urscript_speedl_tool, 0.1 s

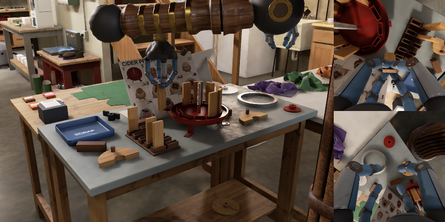R 524 278 1617, 0 100 0, -78 0 -63, 70, tips 0 -45 179, 44 0 179, 0 44 179, -44 0 179. L -27 396 1379, 0 100 0, 19 0 -98, 12, tips 0 16 177, 13 5 176, -3 -15 176, -16 -4 176. Camera 605, 0 35 94, 100 1 0

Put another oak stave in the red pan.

speedl(in_tool([0.000, 0.000, 0.000, 0.00, 0.00, 0.00]), a=5) # right
rq_move(164) # right
set_thumb([0.000, 0.000, 0.000]) # right
set_index([0.000, 0.000, 0.000]) # right
set_middle([0.000, 0.000, 0.000]) # right
set_ring([0.000, 0.000, 0.000]) # right
speedl(in_tool([0.208, -0.117, -0.033, 0.02, 0.00, -0.68]), a=5) # left
rq_move(255) # left
set_thumb([0.000, 0.000, 0.000]) # left
set_index([0.000, 0.000, 0.000]) # left
set_middle([0.000, 0.000, 0.000]) # left
set_ring([0.000, 0.000, 0.000]) # left
